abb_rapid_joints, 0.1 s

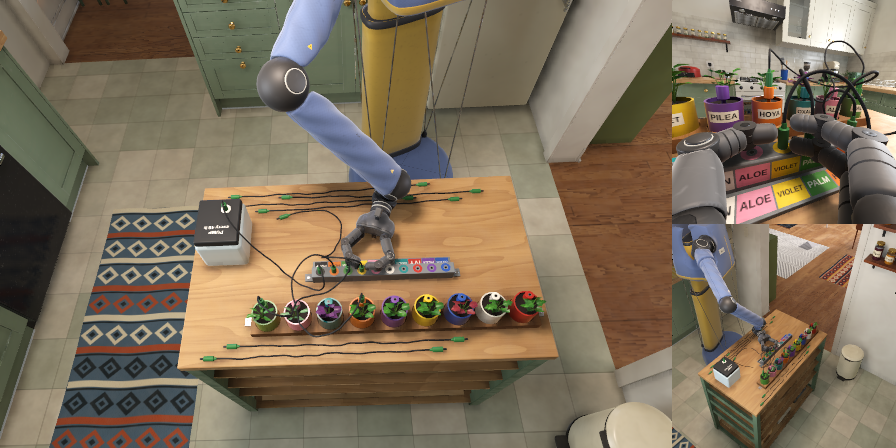R joints 70 46 -126 94 -57 -107 -73, 769 -561 947, 76 -65 -1, -65 -76 0, 13, tips 0 -19 158, 15 16 159, -15 18 159. Torso joints 919. Base. Camera 1236 -768 2071, -48 15 -87, 37 93 -4
MoveAbsJ [70.1,46.1,-126.1,93.9,-57.4,-106.9,-73.2], vmax, fine, tool0;
g_MoveTo 13.2;
Set_thumb [0.0,-18.9,157.8];
Set_index [15.2,15.8,159.1];
Set_middle [-15.2,17.8,159.2];
Set_torso [919.1];
Set_base [0.0,0.0,0.0];

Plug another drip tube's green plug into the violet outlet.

MoveAbsJ [70.0,46.1,-126.1,93.9,-57.3,-106.9,-73.2], vmax, fine, tool0;
g_MoveTo 26.7;
Set_thumb [0.0,-25.5,158.8];
Set_index [15.2,23.2,160.2];
Set_middle [-15.2,25.6,160.2];
